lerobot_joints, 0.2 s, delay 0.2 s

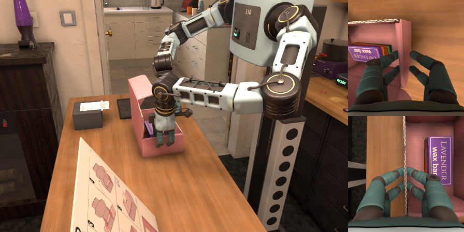R joints 58 34 -87 103 73 -57 65, 392 4 56, -2 47 -88, 100 3 0, 0, tips 18 -7 130, 19 5 130, -19 6 130, -19 -6 130. L joints 44 49 -59 97 73 -77 -50, 459 177 65, 1 -26 -96, -1 96 -26, 16, tips 18 15 130, 19 -17 131, -19 -16 131, -19 15 131. Torso joints 813. Base. Camera 623 974 570, -22 -86 -45, -97 24 1
{"right_j1.pos": 58.1, "right_j2.pos": 33.8, "right_j3.pos": -86.7, "right_j4.pos": 103.1, "right_j5.pos": 72.7, "right_j6.pos": -56.8, "right_j7.pos": 64.8, "right_grip.pos": 0, "right_thumb_x.pos": 18.2, "right_thumb_y.pos": -6.9, "right_thumb_z.pos": 129.6, "right_index_x.pos": 18.6, "right_index_y.pos": 5.4, "right_index_z.pos": 129.8, "right_middle_x.pos": -18.6, "right_middle_y.pos": 5.9, "right_middle_z.pos": 130.2, "right_ring_x.pos": -18.6, "right_ring_y.pos": -6.5, "right_ring_z.pos": 130.1, "left_j1.pos": 44.2, "left_j2.pos": 48.5, "left_j3.pos": -59.1, "left_j4.pos": 97.5, "left_j5.pos": 72.9, "left_j6.pos": -77.2, "left_j7.pos": -49.7, "left_grip.pos": 14, "left_thumb_x.pos": 18.5, "left_thumb_y.pos": 14.7, "left_thumb_z.pos": 130.4, "left_index_x.pos": 18.6, "left_index_y.pos": -17.1, "left_index_z.pos": 131.5, "left_middle_x.pos": -18.6, "left_middle_y.pos": -16.1, "left_middle_z.pos": 131.3, "left_ring_x.pos": -18.6, "left_ring_y.pos": 15.1, "left_ring_z.pos": 130.7, "t1.pos": 813.4, "forward.pos": 0.0, "left.pos": 0.0, "turn_left.pos": 0.0}

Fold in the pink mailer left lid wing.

{"right_j1.pos": 58.1, "right_j2.pos": 33.9, "right_j3.pos": -86.7, "right_j4.pos": 103.1, "right_j5.pos": 72.8, "right_j6.pos": -56.8, "right_j7.pos": 64.7, "right_grip.pos": 0, "right_thumb_x.pos": 18.3, "right_thumb_y.pos": 15.9, "right_thumb_z.pos": 115.6, "right_index_x.pos": 18.6, "right_index_y.pos": -28.4, "right_index_z.pos": 104.4, "right_middle_x.pos": -18.6, "right_middle_y.pos": -28.4, "right_middle_z.pos": 103.7, "right_ring_x.pos": -18.6, "right_ring_y.pos": 28.1, "right_ring_z.pos": 103.7, "left_j1.pos": 45.2, "left_j2.pos": 52.7, "left_j3.pos": -52.1, "left_j4.pos": 93.9, "left_j5.pos": 86.6, "left_j6.pos": -83.5, "left_j7.pos": -41.5, "left_grip.pos": 12, "left_thumb_x.pos": 18.5, "left_thumb_y.pos": 15.7, "left_thumb_z.pos": 131.4, "left_index_x.pos": 18.6, "left_index_y.pos": -14.8, "left_index_z.pos": 131.3, "left_middle_x.pos": -18.6, "left_middle_y.pos": -14.6, "left_middle_z.pos": 130.8, "left_ring_x.pos": -18.6, "left_ring_y.pos": 14.4, "left_ring_z.pos": 130.6, "t1.pos": 813.4, "forward.pos": 0.0, "left.pos": -0.1, "turn_left.pos": 0.0}
